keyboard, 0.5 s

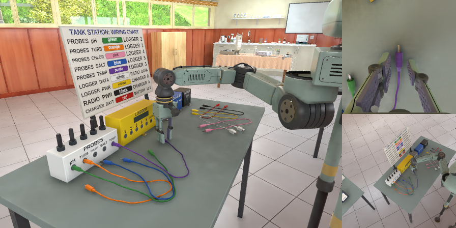R -26 409 867, 0 100 0, 81 0 59, 30. Base. Camera 436, 0 34 94, 100 0 0

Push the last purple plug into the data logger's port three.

> f6
